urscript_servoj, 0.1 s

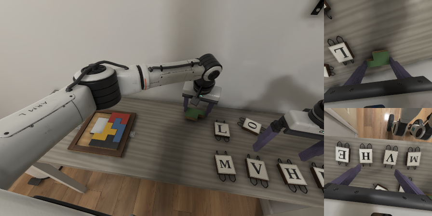R joints 101 63 -108 110 -88 81 -134, 427 -308 833, 0 0 -100, 0 100 0, 128. L joints 79 -2 -87 56 70 -79 53, 584 -38 786, 21 -2 -98, 11 99 0, 82. Torso joints 292. Base. Camera 147 18 1260, 66 15 -74, 23 -97 0
servoj([1.7594, 1.0938, -1.8817, 1.9166, -1.5372, 1.4073, -2.3347]) # right
rq_move(0) # right
servoj([1.3828, -0.0319, -1.5174, 0.9771, 1.2152, -1.3851, 0.9235]) # left
rq_move(91) # left
set_torso([0.292])
set_base([0.000, 0.000, 0.0000])

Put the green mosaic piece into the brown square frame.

servoj([1.7572, 1.0936, -1.8828, 1.9163, -1.5391, 1.4047, -2.3344]) # right
servoj([1.4256, -0.0230, -1.5269, 0.9983, 1.2545, -1.4055, 0.9410]) # left
rq_move(115) # left
set_torso([0.293])
set_base([0.000, 0.000, 0.0001])
